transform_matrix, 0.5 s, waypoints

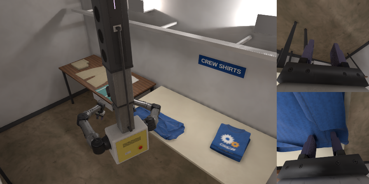R 594 -303 23, 0 0 -100, -26 97 0, 39. L 657 52 66, 18 16 -97, 70 67 24, 44. Base. Camera -1106 402 1529, 75 -36 -55, -47 -88 -7
right matrix: -0.966 -0.258 0.001 0.594 -0.258 0.966 0.001 -0.303 -0.001 0.000 -1.000 0.023; gripper: 0.039
left matrix: -0.693 0.699 0.176 0.657 0.721 0.674 0.163 0.052 -0.004 0.240 -0.971 0.066; gripper: 0.044
base: 0.000 0.000 0.000

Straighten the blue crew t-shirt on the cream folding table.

right matrix: -0.966 -0.259 0.001 0.592 -0.259 0.966 0.001 -0.295 -0.001 0.001 -1.000 0.020; gripper: 0.016
